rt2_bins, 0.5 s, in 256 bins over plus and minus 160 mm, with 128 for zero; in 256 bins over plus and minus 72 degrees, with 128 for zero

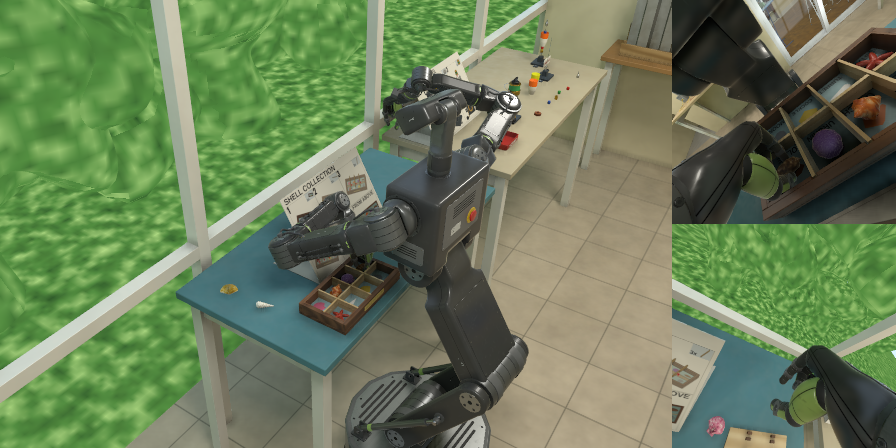R 423 -376 330, 0 0 -100, 98 -18 -1, 13, tips 14 27 125, 15 66 126, 6 44 74, -10 40 66, -22 39 60. L 256 21 30, 0 0 -100, 100 5 0, 7, tips 15 -32 124, 15 -63 125, 7 -44 64, -10 -42 58, -22 -41 52. Base. Camera -744 1414 1398, 51 -64 -57, -78 -62 0

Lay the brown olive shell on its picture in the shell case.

0 128 128 128 128 128 128 222 128 128 128 128 128 128 128 128 128 128 128 128 128 128 128 128 128 128 128 128 128 223 128 135 129 127 121 129 128 128 128 128 128 128 128 128 128 128 128 128
